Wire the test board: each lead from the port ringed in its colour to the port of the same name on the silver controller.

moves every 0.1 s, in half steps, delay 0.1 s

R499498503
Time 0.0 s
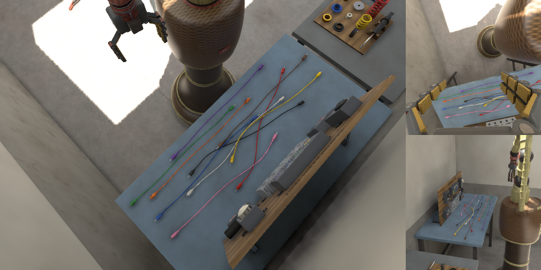C574 R445665368500600500583500555132e486532441

B500497500
B501490500
R499496503 B503479500
B505468500
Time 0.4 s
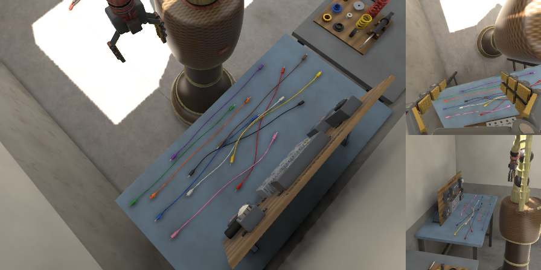C574 R443665367499600500583501555132e483532438

B506458501
B506450501
B507444501
B508439500
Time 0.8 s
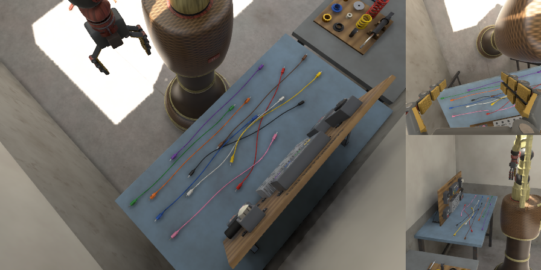C574 R427665353500600501583500555132e469532425

B509437500
B508436500
B508438501
B508441501
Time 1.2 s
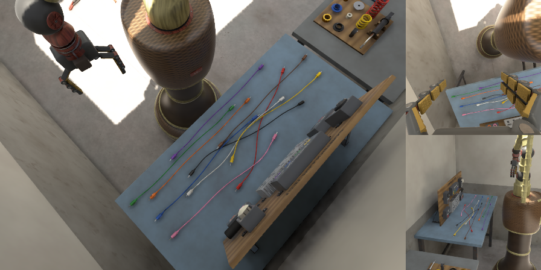C574 R408665336500600501583500556132e450532409

B507447500
B506454500
B505463500
B504473501
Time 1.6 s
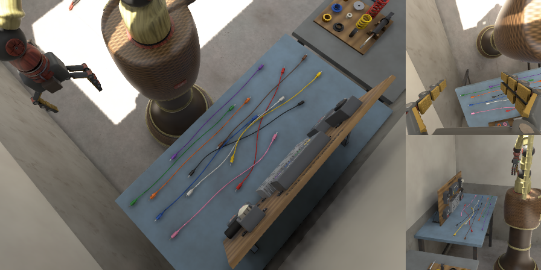C574 R393665323500600501583500556132e436532397

B502484500
hold
hold
hold
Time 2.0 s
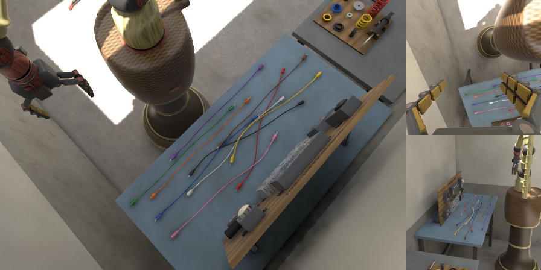C574 R391665321500600501583500556132e433532394

hold
hold
hold
hold
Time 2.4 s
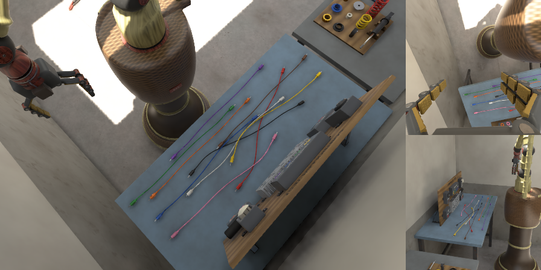C574 R391665321500600501583500556132e432532393

hold
hold
R502494503
R499482503e499486498
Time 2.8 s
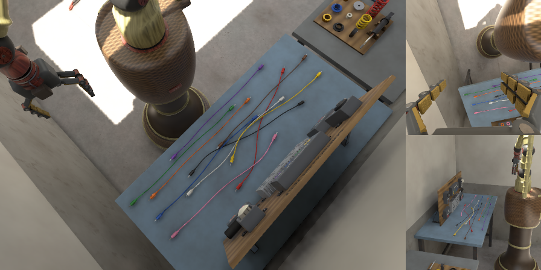C574 R391665321500600501583500556132e432532394

R499466503e499468498
R499450503e500454500
R502444503e501452502
R502444503e501452502
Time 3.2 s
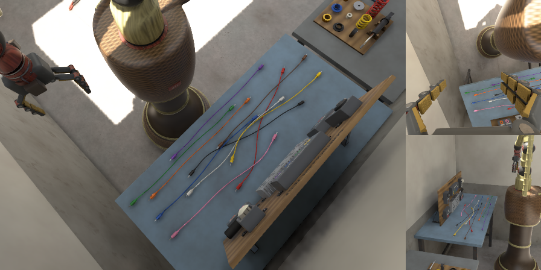C574 R391657321500600501583500556132e433525394

R499454503e498454497
R499470503e495464491
hold
hold
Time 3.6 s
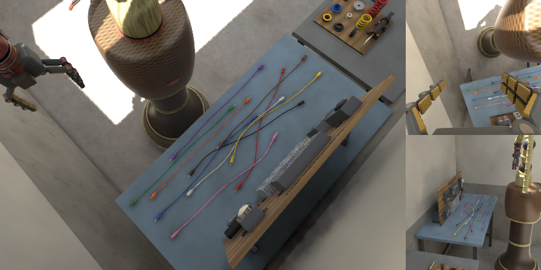C574 R391650321500600500583500556132e432517393

hold
hold
hold
hold
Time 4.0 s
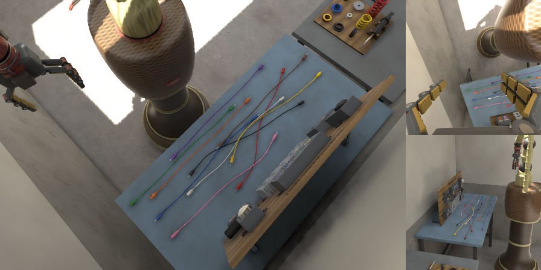C574 R391650321500600501583500556132e432518393

R501498502
R504502495
R509504488498500501500
R513508476495498503500
R517512466492498502500
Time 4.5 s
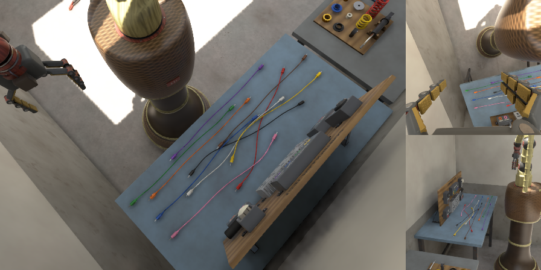C574 R392651319499600500583501556132e432518392

R525516459492498502500
R531520451490498503500
R540524443488496503500
R549530438487496501500
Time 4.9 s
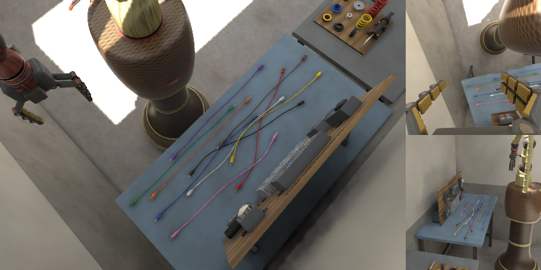C574 R397656309497600495582506557132e431519386

R559532431485496502500
R569534428484496500500
R581536425481494500500
R593538425480494498500
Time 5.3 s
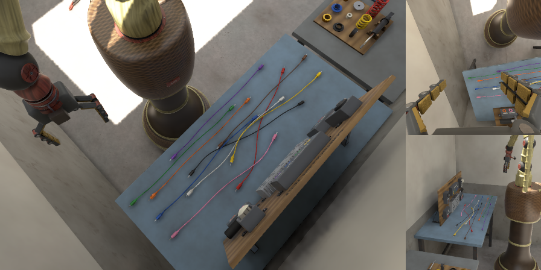C574 R410663295496599485580512558132e432522377

R604540428479494496500
R615540431478494495500
R626542438477494493500
R636542446478492490500
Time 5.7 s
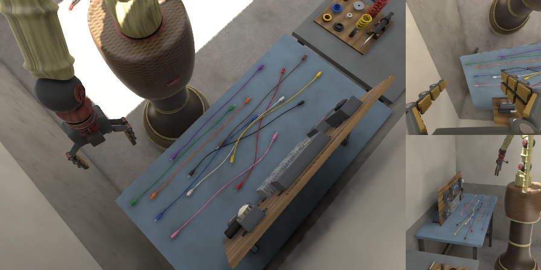C574 R431672280498596473579519559132e437527367

R645542454478492487500
R651542464477492486500
R657540477479492485500
R661540491480490482500
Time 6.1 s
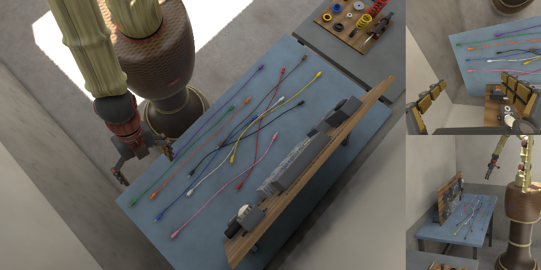C574 R460681270506591459577521560132e446533358

R665538503481492481500
R668536515483490480500
R664532527485490479500
R653532536487490478500
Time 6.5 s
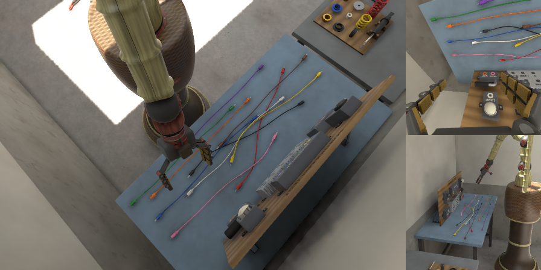C574 R491690271519585450576519562132e459541354

R643530542488490477500
R631528550491488477500
R619524554493488476500
R607522557494488478500
